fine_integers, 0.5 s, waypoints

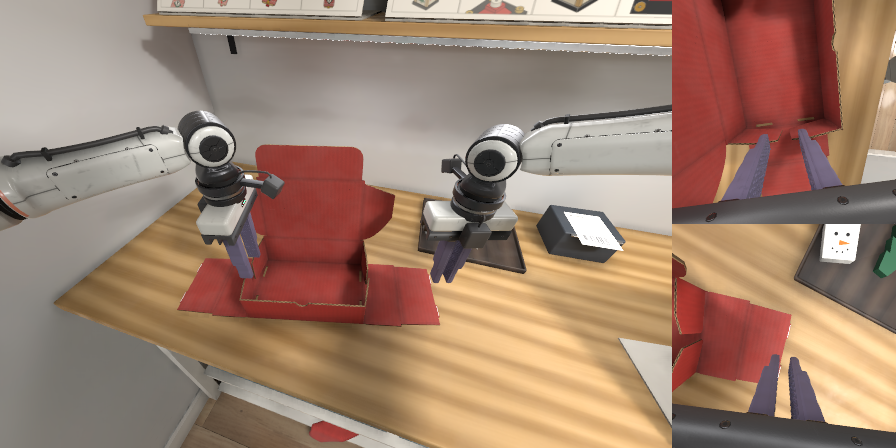R 474 -209 71, 0 1 -100, 2 -100 -1, 14. L 498 173 80, 2 0 -100, -100 6 -2, 41. Base. Head 0 42. Camera 151 -1 493, 75 0 -67, 0 -100 0
47367,-20874,7067,-31336,-241,-59,1430,49824,17286,8027,-21490,22777,-185,4150,0,0,0,1,7324

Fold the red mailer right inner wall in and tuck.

47499,-23736,3603,-31408,-1245,52,1430,49903,17453,6522,-21551,22788,-36,4255,3,-4,0,27,7311
